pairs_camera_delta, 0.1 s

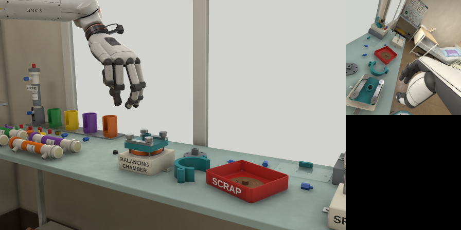R -137 -42 994, 3 98 21, 72 12 -68, 41, tips 21 35 177, 34 97 178, 9 98 178, -14 57 94, -30 56 85. Camera 375, -1 -98 -19

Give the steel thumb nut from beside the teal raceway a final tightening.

position x=+1 y=+2 z=+1 rotation rx=-0.3 ry=+0.0 rz=+0.6 grip=+1 thumb thumb_x=+0 thumb_y=+0 thumb_z=+0 index index_x=+0 index_y=+0 index_z=+0 middle middle_x=+0 middle_y=+0 middle_z=+0 ring ring_x=+0 ring_y=+0 ring_z=+0 little little_x=+0 little_y=+0 little_z=+0
